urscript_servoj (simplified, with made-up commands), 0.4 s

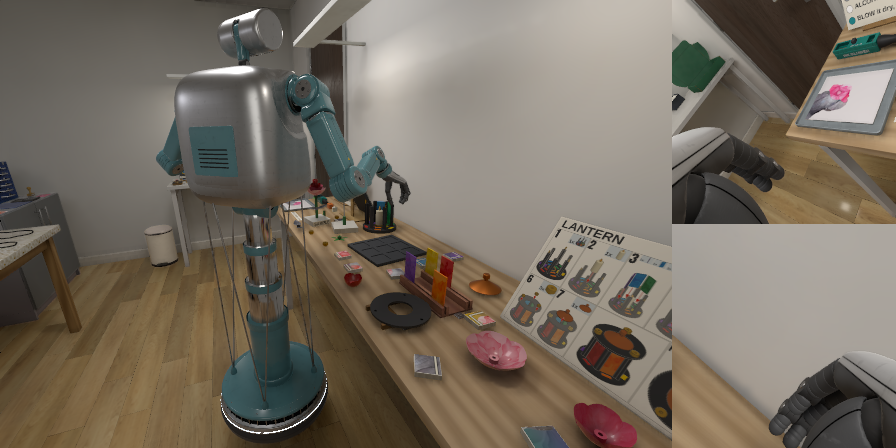R joints -12 26 10 119 -2 -80 49, 359 -440 187, 4 -4 -100, 69 -72 6, 30, tips 15 24 124, 21 69 125, 4 69 125. L joints -6 42 5 122 26 -78 33, 396 391 243, 0 0 -100, -96 -27 0, 96, tips 15 12 123, 21 -106 124, 4 -106 125. Torso joints 509. Base. Camera -880 -738 499, 86 40 -31, 42 -91 -3
right: servoj([-0.2105, 0.4482, 0.1687, 2.0733, -0.0403, -1.3940, 0.8616])
right: rq_move(175)
right: set_thumb([0.015, 0.024, 0.124])
right: set_index([0.021, 0.069, 0.125])
right: set_middle([0.004, 0.069, 0.125])
left: servoj([-0.0989, 0.7365, 0.0788, 2.1219, 0.4455, -1.3622, 0.5719])
left: rq_move(0)
left: set_thumb([0.015, 0.012, 0.123])
left: set_index([0.021, -0.106, 0.124])
left: set_middle([0.004, -0.106, 0.125])
set_torso([0.509])
set_base([0.000, 0.000, 0.0000])

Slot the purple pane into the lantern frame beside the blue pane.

right: servoj([-0.6328, 0.4404, 0.4678, 2.2458, 0.1448, -1.2155, 0.8061])
right: set_index([0.021, 0.070, 0.125])
right: set_middle([0.004, 0.070, 0.125])
left: servoj([-0.0978, 0.7370, 0.0782, 2.1227, 0.4445, -1.3637, 0.5725])
set_base([0.000, 0.000, 0.0004])
